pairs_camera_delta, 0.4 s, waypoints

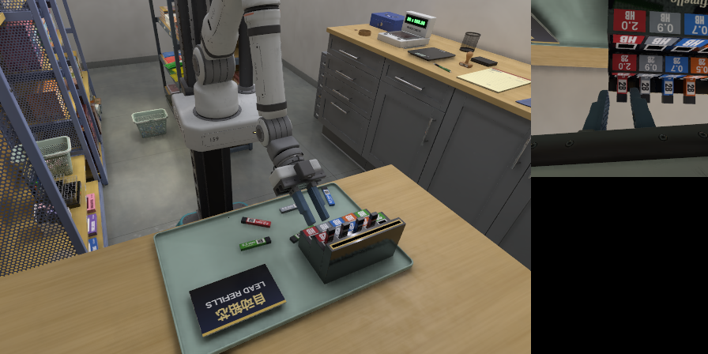R 107 83 677, 39 86 -33, 85 -21 48, 26. Base. Camera 1460, 2 -79 -61

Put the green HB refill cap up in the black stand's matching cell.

position x=-24 y=+5 z=+15 rotation rx=+5.5 ry=-24.9 rz=+8.2
